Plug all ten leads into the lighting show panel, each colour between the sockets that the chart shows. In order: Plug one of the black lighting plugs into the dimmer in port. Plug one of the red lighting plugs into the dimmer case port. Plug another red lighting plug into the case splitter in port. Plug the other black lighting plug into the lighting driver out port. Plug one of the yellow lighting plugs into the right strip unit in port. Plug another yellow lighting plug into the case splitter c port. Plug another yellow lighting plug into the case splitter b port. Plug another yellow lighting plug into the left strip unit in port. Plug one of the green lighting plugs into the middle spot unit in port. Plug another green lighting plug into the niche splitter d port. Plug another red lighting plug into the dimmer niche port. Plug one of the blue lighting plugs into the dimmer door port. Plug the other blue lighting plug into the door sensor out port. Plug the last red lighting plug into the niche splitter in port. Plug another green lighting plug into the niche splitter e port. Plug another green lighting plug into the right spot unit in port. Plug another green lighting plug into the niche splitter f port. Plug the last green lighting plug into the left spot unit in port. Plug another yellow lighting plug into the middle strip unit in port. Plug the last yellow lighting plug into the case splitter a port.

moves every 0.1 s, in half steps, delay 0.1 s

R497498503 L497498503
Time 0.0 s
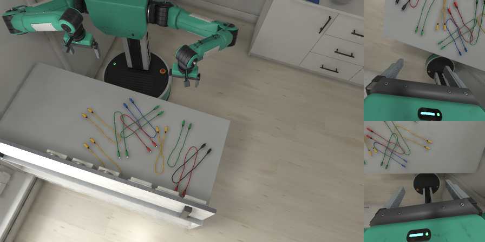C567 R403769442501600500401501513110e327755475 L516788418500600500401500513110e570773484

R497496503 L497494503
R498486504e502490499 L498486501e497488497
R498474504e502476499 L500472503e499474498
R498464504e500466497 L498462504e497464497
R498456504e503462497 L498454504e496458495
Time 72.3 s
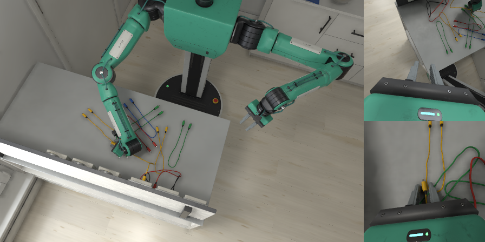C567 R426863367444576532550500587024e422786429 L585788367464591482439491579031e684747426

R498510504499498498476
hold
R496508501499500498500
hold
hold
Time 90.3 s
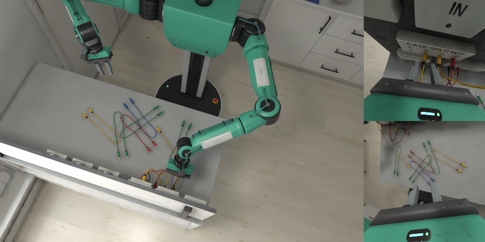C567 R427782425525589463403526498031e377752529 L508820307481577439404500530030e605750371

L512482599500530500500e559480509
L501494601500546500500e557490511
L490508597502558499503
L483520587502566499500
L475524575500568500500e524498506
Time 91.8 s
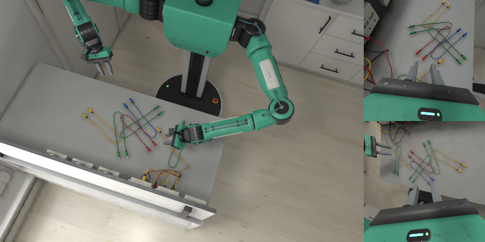C567 R427782425525589463403526498031e377752529 L495833368439577520532500595033e615764373

L474532568498566501500e432550496
L476538564500564503500e426548498
L484548551501552502500
L489552536500538500500
L494548521500522500500
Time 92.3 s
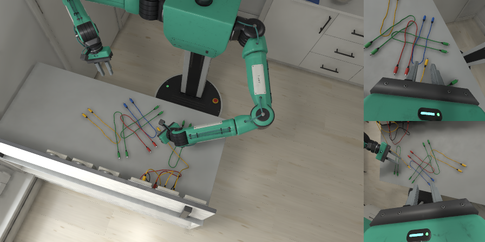C567 R427782425525589463403526498031e377752529 L488844383459576550577500564033e598777373

L499540508
L503524503
hold
hold
L501510510497500500491
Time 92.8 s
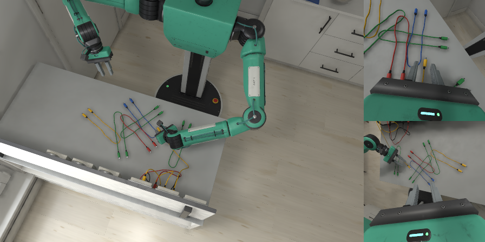C567 R427782425525589463403526498031e377752529 L487851385462576552581500559033e596781374

L499522517e487504501
L499532523500502500500
L499538523500504500500
L500542518
L502538509
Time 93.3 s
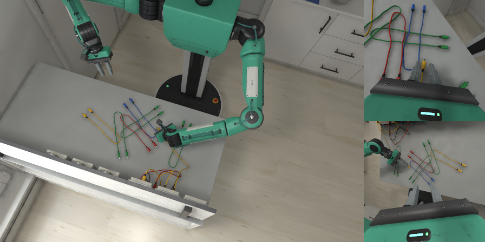C567 R427782425525589463403526498031e377752529 L486859390463577552582500558024e594785376

L503530503
L501520502
hold
hold
L501506502499500498476
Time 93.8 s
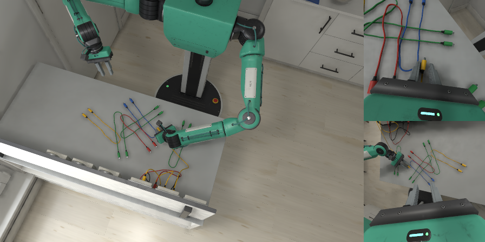C567 R427782425525589463403526498031e377751529 L486865390463577552582501558024e593788377

hold
L503504503500500500500
hold
hold
hold
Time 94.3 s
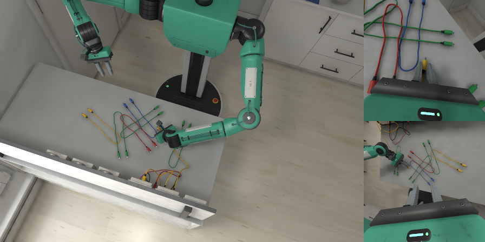C567 R427782425525589463403526498031e377752529 L486865390463577552582500558012e593788377

L504484502500498500500
L509462498500494500500e516472491
L522440489498482501500
L540432478500468500500
L556428470500454500500
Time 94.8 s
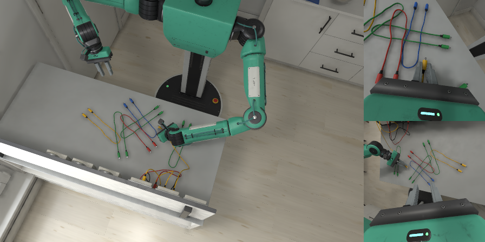C567 R427782425525589463403526498031e377751529 L491854388456577546573501568012e603780375

L565426462500446500500e601432499
L568426459500442500500
L569428458501440502500
L571428456501438502500
L571428453500436500500e582422526
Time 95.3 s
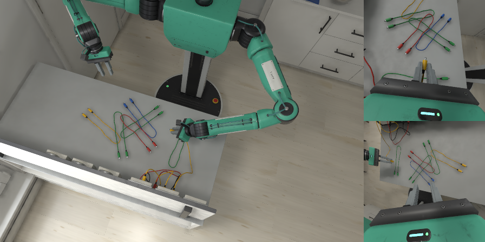C567 R427782425525589463403526498031e377752529 L509835376438576517527501596012e631761378

L567430443500436500500e568426528
L562432434500436500500
L556436424502436499500
L549438414500436500500
L541444408500440500500
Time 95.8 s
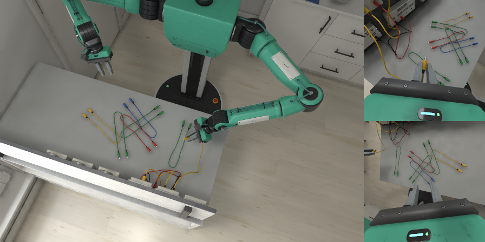C567 R427782425525589463403526498031e377752529 L523818359438577483474500596012e644748384

L533446401500442500500
L529452397500446500500e483482493
L524456397498448501500e477480489
L518458396498450501500e463482482
L512460396500450500500
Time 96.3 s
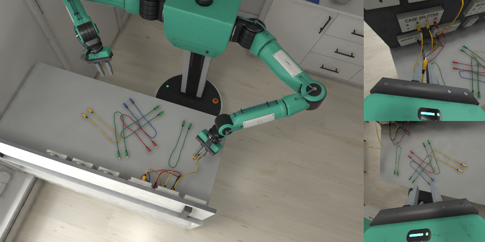C567 R427782425525589463403526498031e377752529 L532804329456576453427500568012e643742384

L508466397499452498500
L502474402499456498500
L496482413500462500500
L489488430498470501500e432496474
L488496450497478500500e443496481
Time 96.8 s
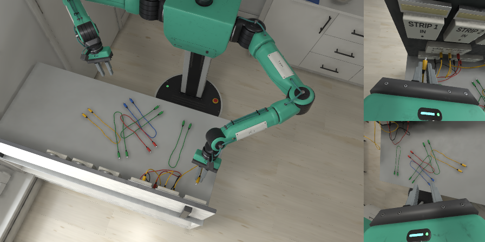C567 R427782425525589463403526498031e377752529 L532799305475577441408500538012e631741379

L490498464499486498500
L495500483500492500500
hold
hold
hold
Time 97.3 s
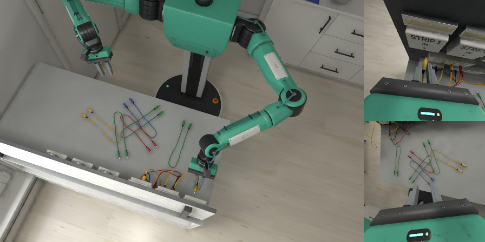C567 R427782425525589463403526498031e377752529 L530799299482576438404500529012e622740376

hold
hold
L504490489
L506484476
L503486476
L501494483
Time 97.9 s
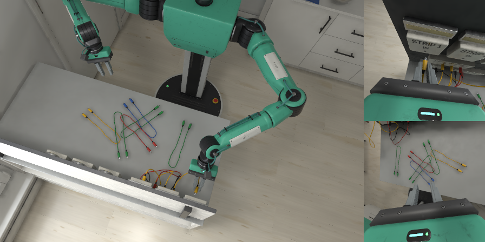C567 R427782425525589463403526498031e377752529 L530797295481577438404500529012e621740375

L498498486
L497498487
L497498487
L498498489
L497496487
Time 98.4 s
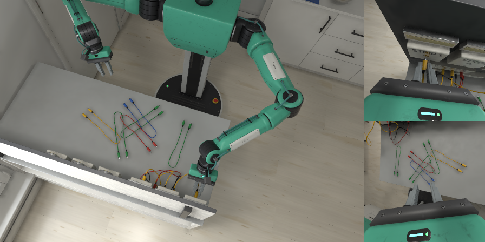C567 R427782425525589463403526498031e377752529 L529797291482577439404500529012e618741375

L495496486
L495496486
L495496488
hold
hold
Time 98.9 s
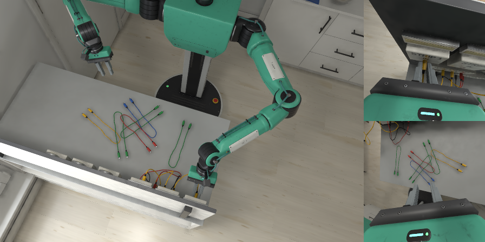C567 R427782425525589463403526498031e377752529 L529797290482578439404500529012e616741374

hold
R501512483498498501500 L500498497498500501500e498492501
R505526466495498504500 L500498503500500500515e498492501
R506538452494498505500 L501498504
R506544444491496505500e495488451 L501498507498500501513
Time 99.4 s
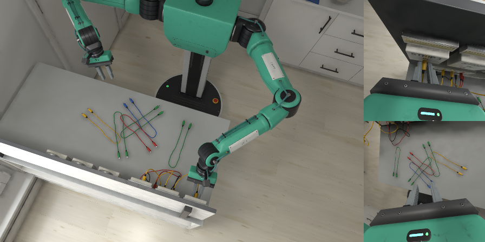C567 R428787418523589461403524497031e376751524 L528797290482578440404501529027e616740374

R508552437490496506500 L510492523
R509558428488496508500 L517488544
R510562424488494508500 L524486564
R511562421488494508500 L529486576500502500503
R509562423488494508500e502500418 L536486586503504500500e561486524
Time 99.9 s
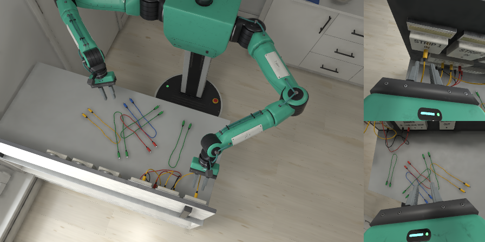C567 R429804398520586454402517490031e375750506 L533794302482577439404500529031e626738377

R508564421488494508500 L544484595504508499500e569484530
R508562421488494508500 L553486597507512499500e577490536
R508562421488494508500 L559488594510516499500e582498542
R508562421488494508500 L565490589510520499500e585506548
R508562421487494506500 L568492586513522499500e584508554
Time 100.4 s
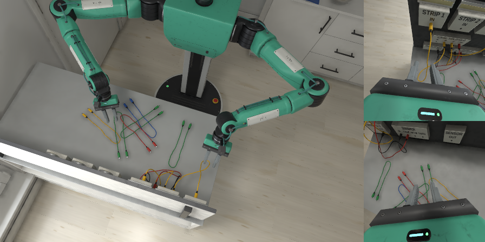C567 R431822377517583447402509482031e378753485 L547791327475580446409499540031e648736389

R508564421487494506500 L574494584514526498500e587510562
R506566425487494506500 L576494583516530497500e582514566
R507568432487496506500 L577494581516530497500
R505568439490496506500 L577494581514530495500
R504564456493496504500 L577496581514532495500
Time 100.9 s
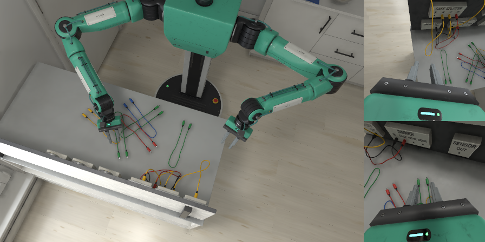C567 R433840357516578440403501476031e384762467 L567789348466587464422495562031e671741408

R500556473494498502500 L573494577513530494500
R499544490 L562494568512526495500
R499534498 L553494557510522496500
R498518501 L540496545507516496500
L528498532506512495500
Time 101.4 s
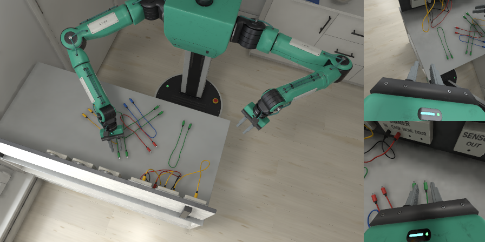C567 R433852353516577438403500475031e387769463 L583788365464591479436492577031e683748424

L515498517
L505498506
hold
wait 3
R497498503 L497498503
hold
